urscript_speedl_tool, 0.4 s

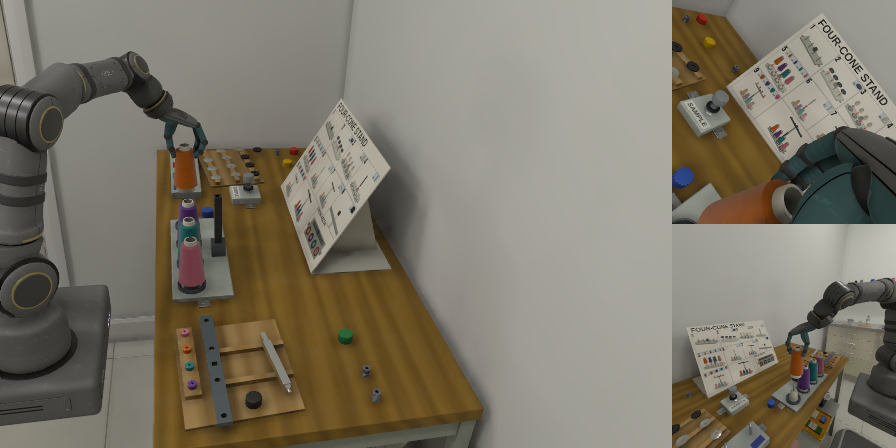R -280 573 1225, 1 100 0, 91 0 41, 31, tips 13 16 104, 18 60 105, 3 60 105. Base. Camera 780, 5 51 86, 100 -10 0

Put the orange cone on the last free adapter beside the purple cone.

speedl(in_tool([0.002, -0.001, 0.042, 0.00, -0.01, -0.04]), a=5)
rq_move(201)
set_thumb([0.000, 0.000, 0.000])
set_index([0.000, 0.000, 0.000])
set_middle([0.000, 0.000, 0.000])
set_base([0.000, 0.000, 0.000])
